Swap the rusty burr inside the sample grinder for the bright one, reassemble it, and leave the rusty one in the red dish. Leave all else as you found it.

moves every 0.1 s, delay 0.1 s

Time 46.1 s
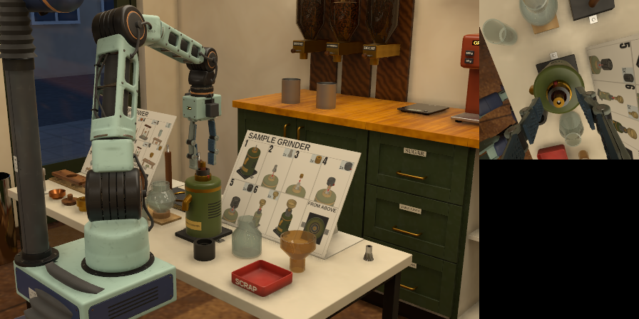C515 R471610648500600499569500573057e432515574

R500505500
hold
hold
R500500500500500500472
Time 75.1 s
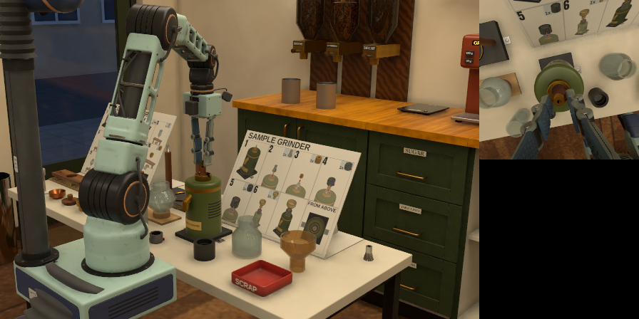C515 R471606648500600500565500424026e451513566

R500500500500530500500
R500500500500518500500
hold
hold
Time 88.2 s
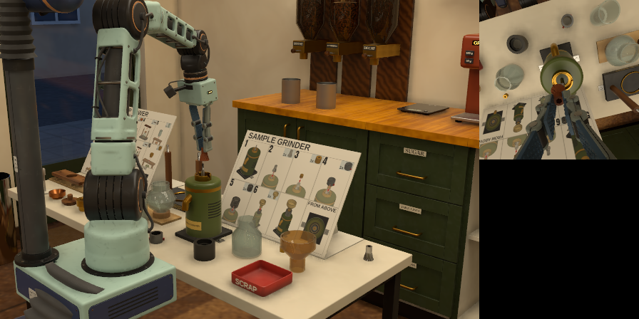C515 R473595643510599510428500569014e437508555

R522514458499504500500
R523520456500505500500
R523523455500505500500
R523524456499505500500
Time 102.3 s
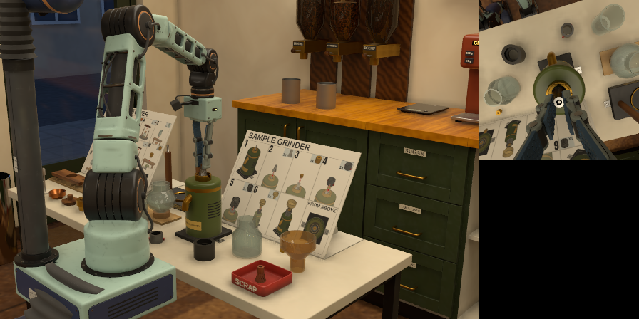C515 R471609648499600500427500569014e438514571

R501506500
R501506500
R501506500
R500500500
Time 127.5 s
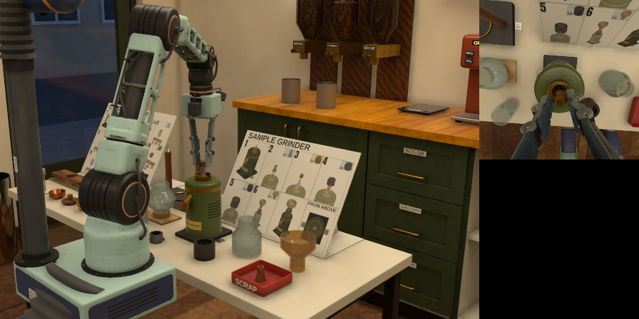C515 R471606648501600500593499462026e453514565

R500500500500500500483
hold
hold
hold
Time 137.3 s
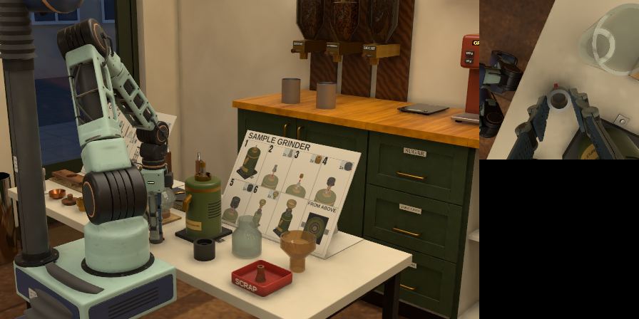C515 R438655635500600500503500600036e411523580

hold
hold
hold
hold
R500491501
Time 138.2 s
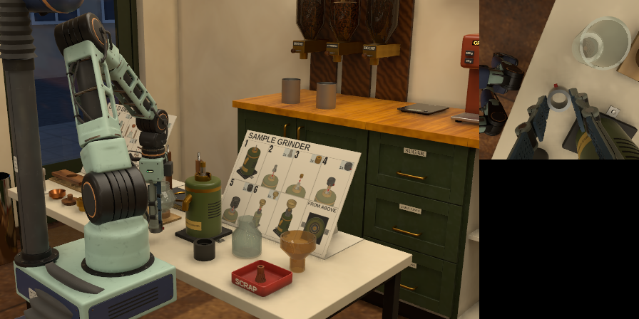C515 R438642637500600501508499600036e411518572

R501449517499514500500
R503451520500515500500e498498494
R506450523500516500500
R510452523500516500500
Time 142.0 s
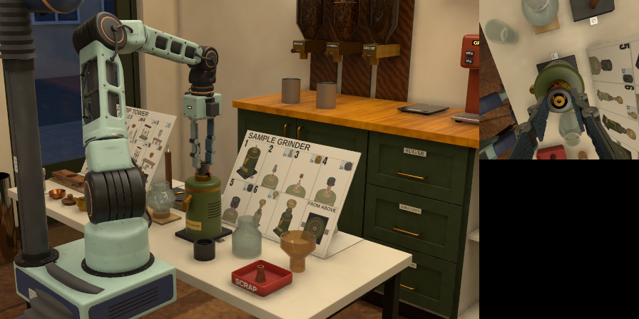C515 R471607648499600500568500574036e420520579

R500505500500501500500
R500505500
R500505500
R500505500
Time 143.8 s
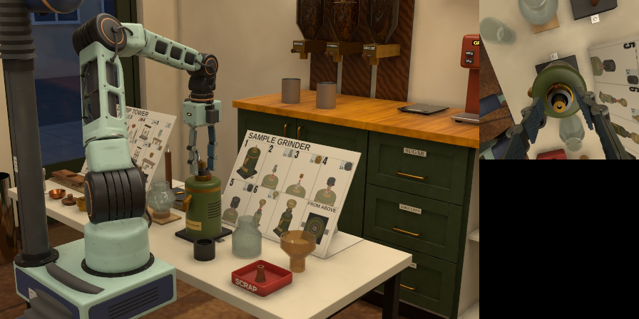C515 R471612648500600501568500573058e420521580

R500492500
R501482500500499500503
R500470498500496500500
R501463494500490500506
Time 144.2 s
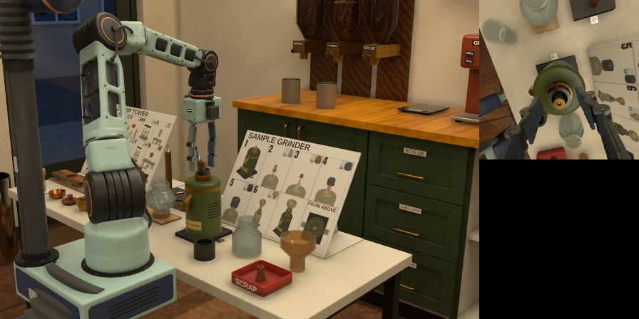C515 R471606648500600501567500574061e421519577

R501470484500477500500
R502484473500464500504
R502501466499456500500
R503513465499453500505
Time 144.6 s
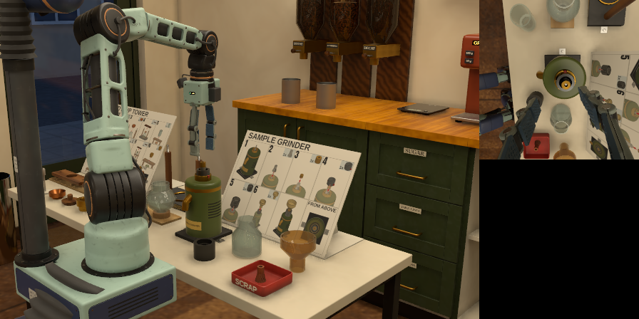C515 R471596639500600501532499595069e426511564

R502522468500452500500
R502526469500452500503e511492475
R502530471500451500500e508495482
R501532475500451500500
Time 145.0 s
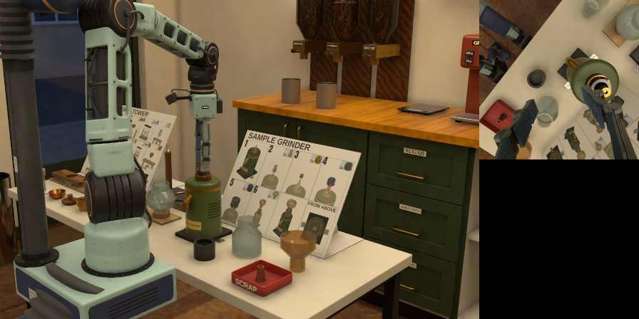C515 R472606625500600501460499592078e432507552

R502534477500454499500
R501538479500459499500
R501544480499473500500
R502548482499489500500
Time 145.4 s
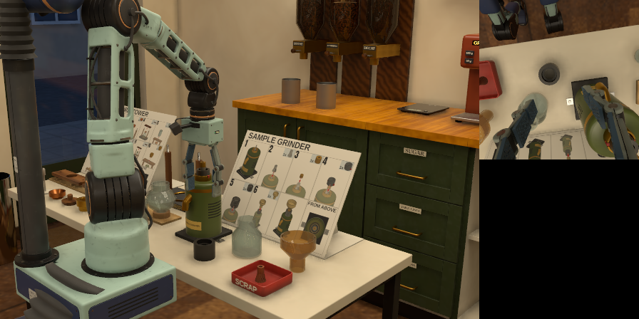C515 R473622615500600500413500549078e434507552

R501545488500497500500
R500539492
R501528496
R500518499
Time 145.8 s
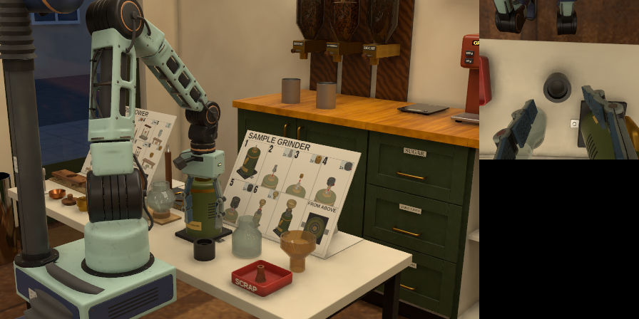C515 R473641610499600500410500544078e433511563

R500508500
R500502500
hold
hold
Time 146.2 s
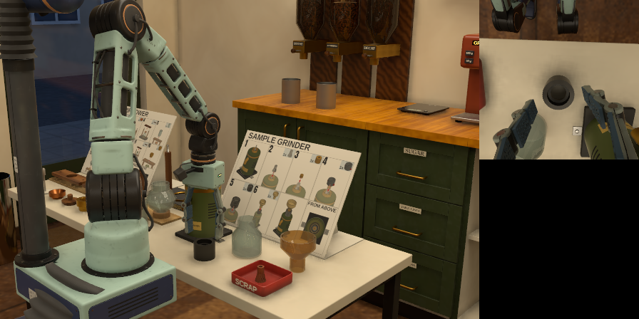C515 R473644610499600500410500544078e433511564

R500505500
R500512500
R500518500e498507517
R500520500
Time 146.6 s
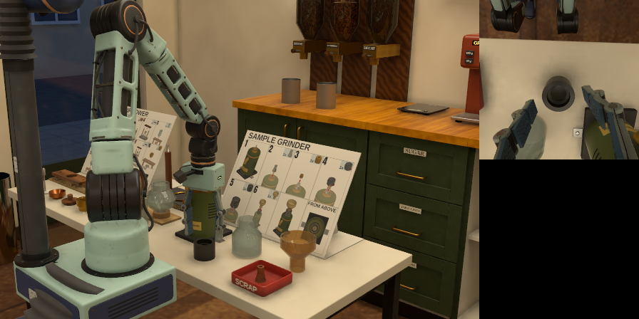C515 R473648610499600500410500544078e433513569

R500517500
R500511500
R500506500
hold
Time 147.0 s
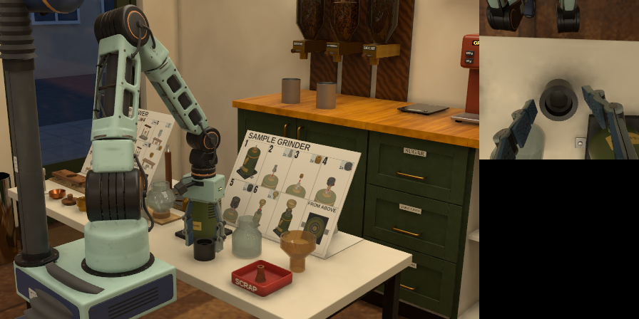C515 R473654610499600500410500544078e434515573

hold
R500499500500500500471
hold
hold
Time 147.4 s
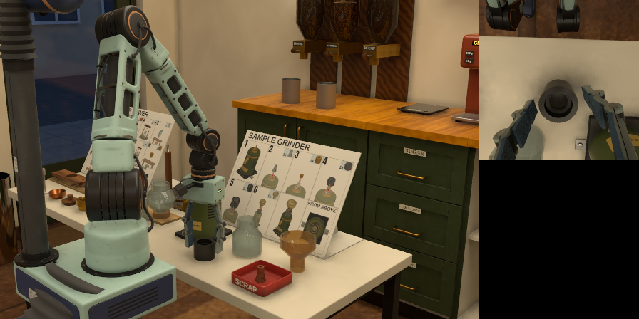C515 R473654610499600500410500544071e434515573

hold
hold
hold
hold
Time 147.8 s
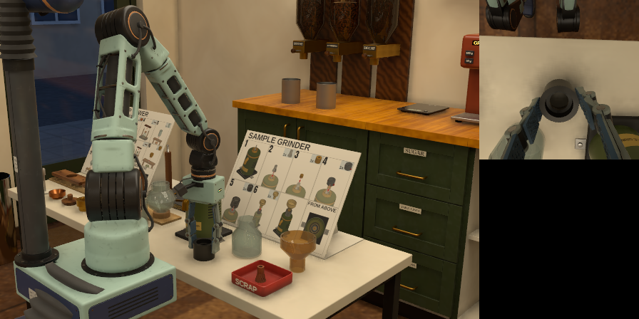C515 R473654610499600500410500544057e434515573

hold
Re504499498
Re511497494
Re516496491
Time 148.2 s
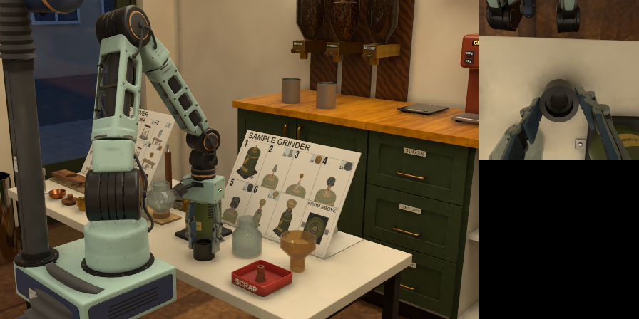C515 R473654610499600500410500544057e436515572

Re518496490
Re518497491
Re516497492
Re516498492
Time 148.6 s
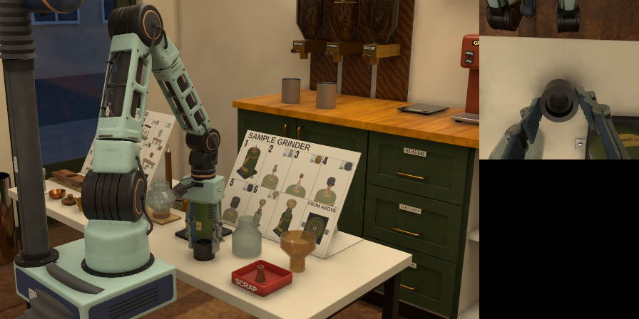C515 R473654610500600500410500544057e444513568

Re516499492
Re516499492
Re516499492
Re515500493
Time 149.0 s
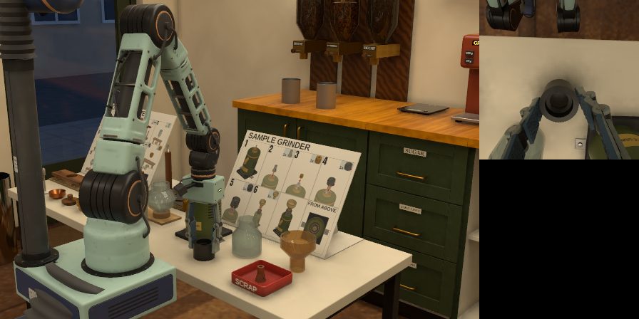C515 R473654610500600500410500544057e450513565

Re515500493
Re516501492
R500501499e516501492
Re516502493
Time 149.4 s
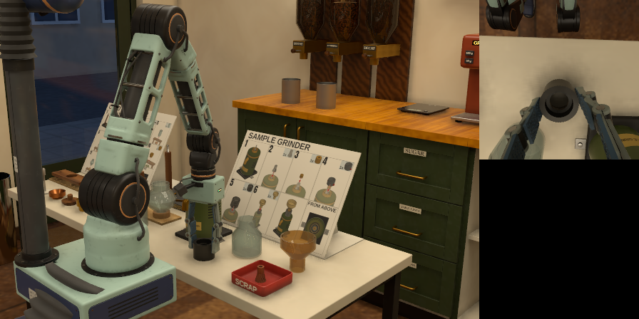C515 R473654610500600500410500544057e457513561

Re516502493
Re517503493
R500498500e514502492
R500491500e504498490
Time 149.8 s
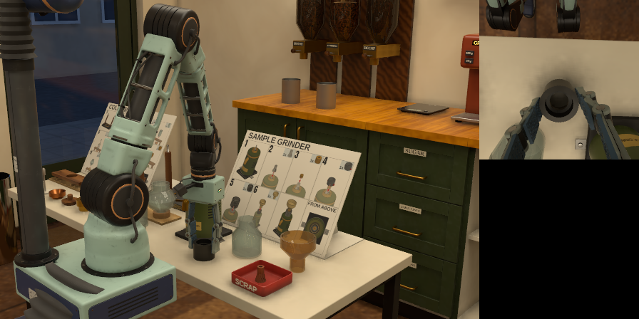C515 R474654610500600500410500544057e464514558

R500481501500497500500e494493486
R500468502500489500500
R500459503500478500500
R499456505500466500500
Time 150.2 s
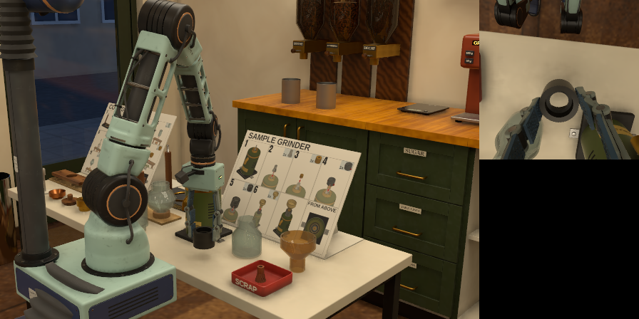C515 R474641611500600500404500528056e458510550

R499456507500457500500
R499457509499453501500
R499458510499453501500
R499458513500453500500
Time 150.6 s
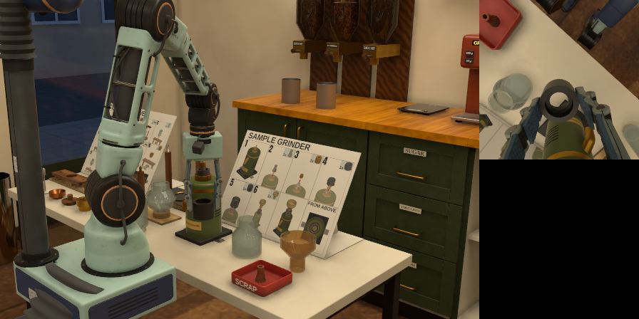C515 R473622614500600500408500462056e450507543

R499459514500453500500
R499460516500453500500
R499461518500453501500
R499462520500453501500
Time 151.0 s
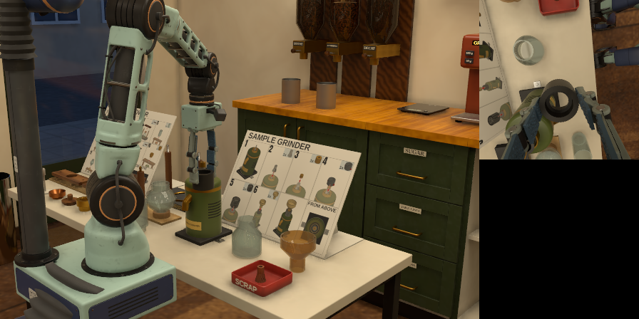C515 R473604621500600500455500411056e448506542

R499463522500453500500
R498464525500452500500e524506509
R498467528500453500500
R499471531500453501500
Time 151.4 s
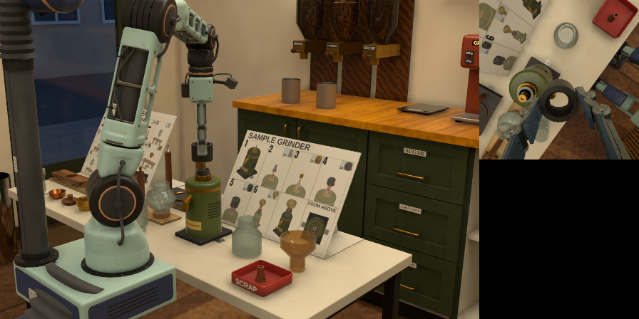C515 R472588632500600500525499403056e457509546

R497479533500455501500
R498494533501459500500
R498510529501465500500
R498524520501474500500
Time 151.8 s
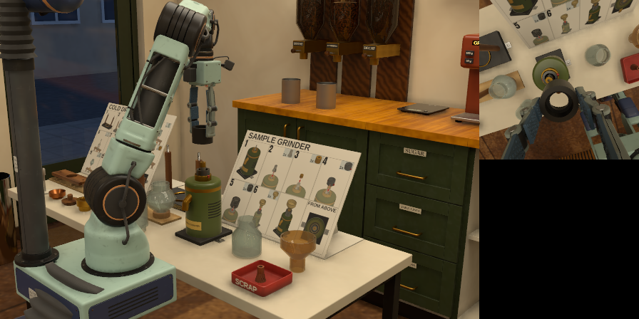C515 R471585645500600499576500435056e470516557

R499530511501482500500
R499525505501491500500
R500516502
R500507500500500500500
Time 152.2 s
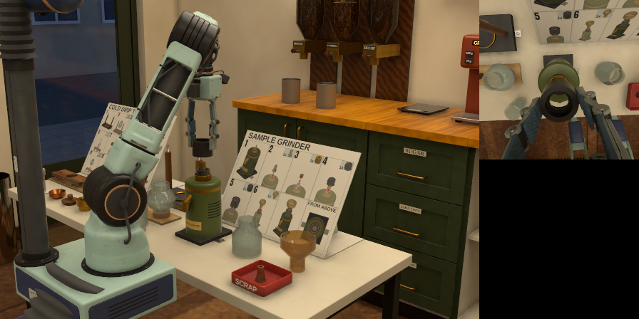C515 R471595648500600500586500449057e473519560

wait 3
R500500500
R499501500
R499502500
R500503500
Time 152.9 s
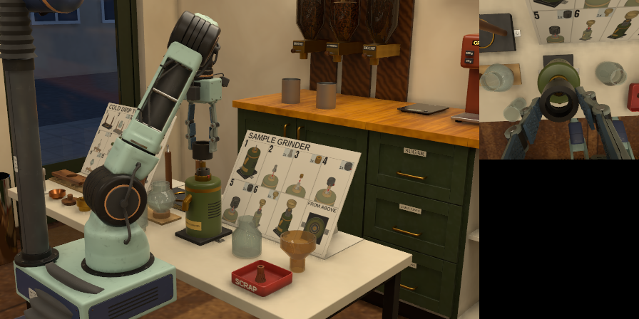C515 R471596648500600500586500449057e473519560

R500504500
R500505500
R500506500
R500506500
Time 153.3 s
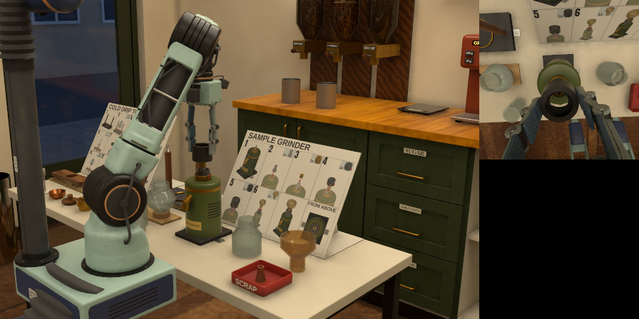C515 R471598648500600500586500449057e474519561

R500506500
R500505500
R500505500
R500505500
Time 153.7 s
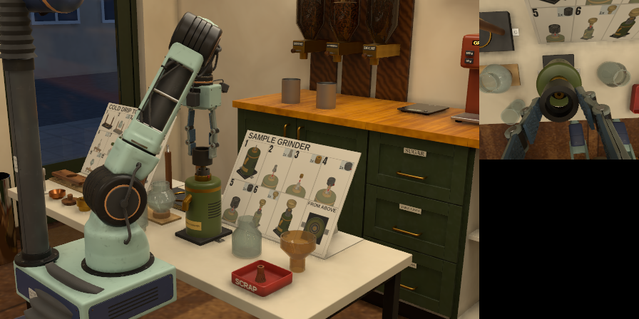C515 R471600648500600500586500449057e474520561

R500506500
R500506500
R500506500
R500505500
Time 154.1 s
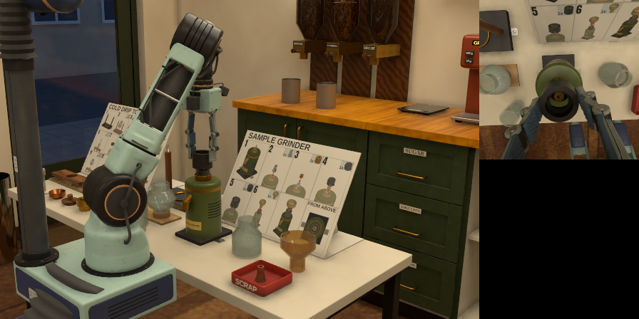C515 R471603648500600500586500449057e475520561

R500505500
R500506500
R500506500
R500505499
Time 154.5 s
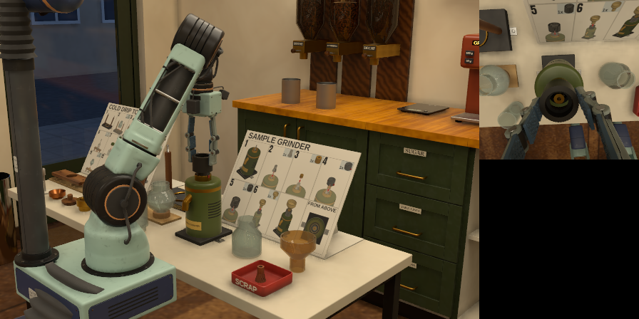C515 R471606648500600500586500449057e475521562

R500505499
R500505500
R500505501
R500505500
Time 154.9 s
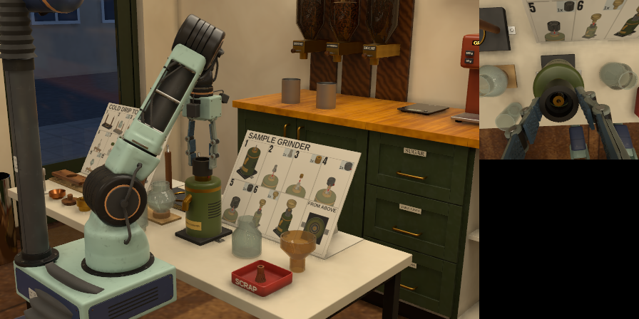C515 R471608648500600500586500449057e476521562

R500506500
R500506500
R500500500
hold
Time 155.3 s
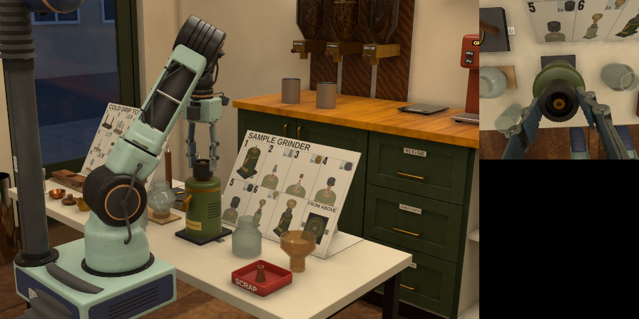C515 R471609648500600500586500449057e476521562

hold
hold
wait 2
R500500499500512500500
R500501500500526500500
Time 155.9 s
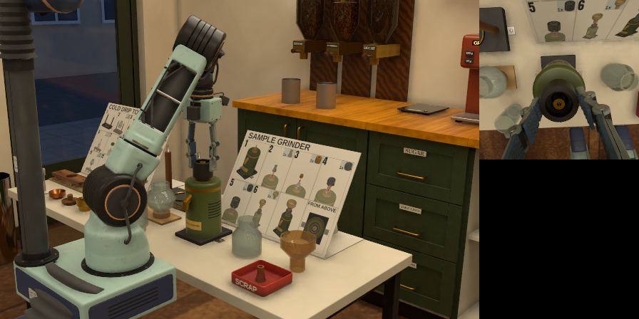C515 R471609648500600500585500447057e475521562

R500501500500538500500
R499501500500547500500
R500501500500551500500
R500501501500551500500
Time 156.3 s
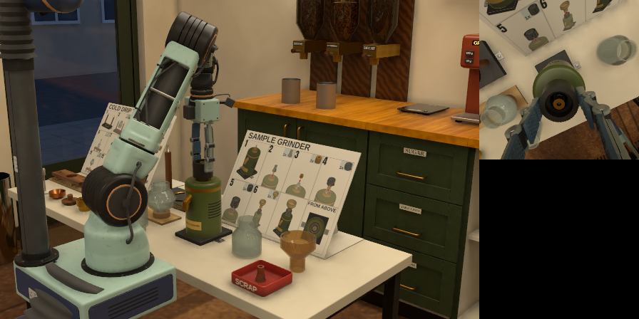C515 R471609648500600500538500407057e469518563

R500501501500550500500
R500501501500551500500
R500501501500551500500
R500501501500551500500
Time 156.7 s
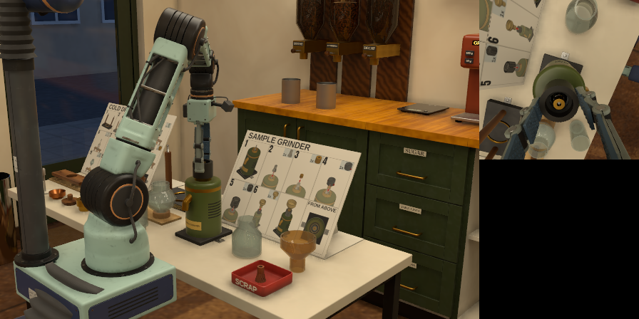C515 R471609648500600500462500407057e464516564

R500501501500550500500
R501501501500551500500
R501501501499551500500
R501501501499551500500
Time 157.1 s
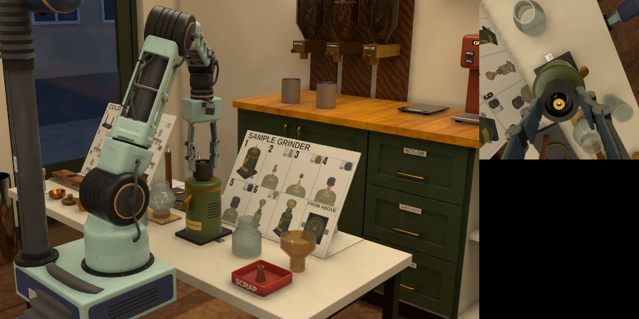C515 R471609648500600500408500461057e459515565

R501501501500551500500
R501501501500551500500
R502501501500551500500
R502501501500551500500
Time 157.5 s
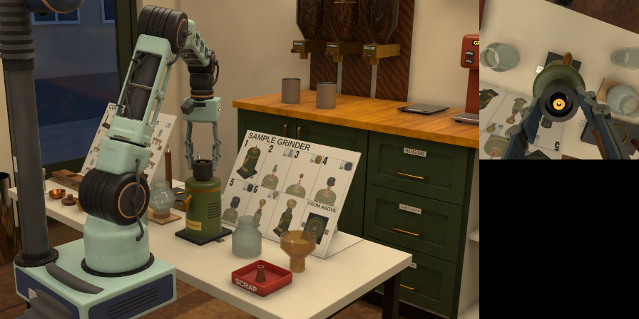C515 R471609648500600500407500537057e455514566

R502501500500551500500
R502501500500551500500
R502501500500551500500e497499501
R502501500500551500500
